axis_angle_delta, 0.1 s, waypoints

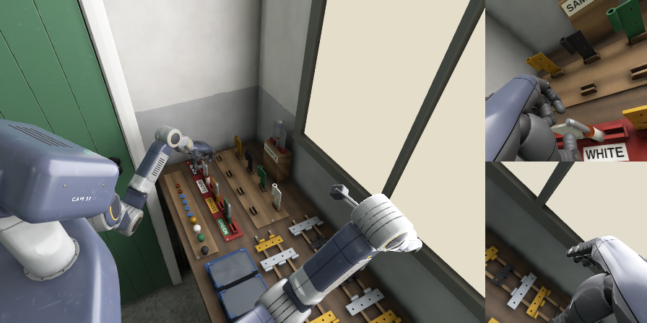R 582 -198 1170, 0 0 -100, 100 0 0, 96, tips 15 -12 123, 21 106 124, 4 106 125, -13 107 122, -28 104 102. L 491 482 963, 5 1 -100, -98 -19 -5, 16, tips 17 -25 106, 17 -69 108, 6 -44 78, -10 -41 65, -22 -39 59. Base. Camera 134 -327 1749, 42 63 -66, 83 -55 0

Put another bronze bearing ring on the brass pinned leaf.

right position: -0.1 0.0 0.0; rotation: 0.45 -0.89 0.01 0.1
left position: -2.4 1.9 1.7; rotation: -0.80 -0.44 0.41 0.1; gripper: 1.6; thumb: 0.0 0.0 0.0; index: 0.0 0.0 0.0; middle: 0.0 0.0 -0.1; ring: 0.0 0.0 0.0; little: 0.0 0.0 0.0
base: 0.0 0.0 0.0
